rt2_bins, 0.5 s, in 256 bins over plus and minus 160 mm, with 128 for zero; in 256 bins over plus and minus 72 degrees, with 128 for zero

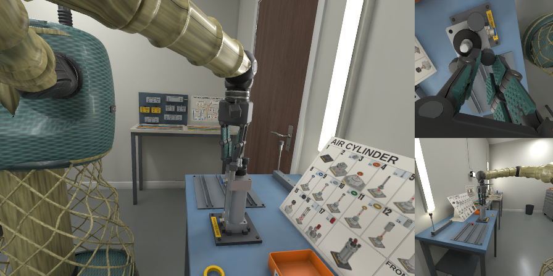R 626 -366 217, 0 0 -100, -81 58 0, 20. Base. Camera 471 -862 376, 16 96 -22, 99 -15 6

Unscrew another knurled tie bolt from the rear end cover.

0 122 130 128 128 128 176 228 128 128 128
